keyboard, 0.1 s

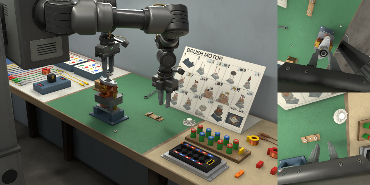R 120 705 1513, 0 100 0, 72 0 -69, 27. L -126 575 1565, 0 100 0, -59 0 -81, 30. Base. Camera 1678, 0 40 92, 100 -1 0

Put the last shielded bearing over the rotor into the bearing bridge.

L> f1 x4
